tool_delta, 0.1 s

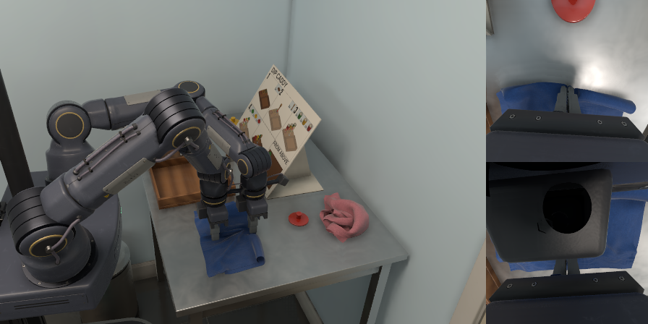R -60 887 949, 0 100 -1, 30 -1 -95, 3. L 45 887 980, 1 100 -1, 29 -1 -96, 2. Base. Camera 900, 1 56 83, 100 -2 0

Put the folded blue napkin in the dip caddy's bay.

R499502501500500500497 L500500500500500500498 B500500500
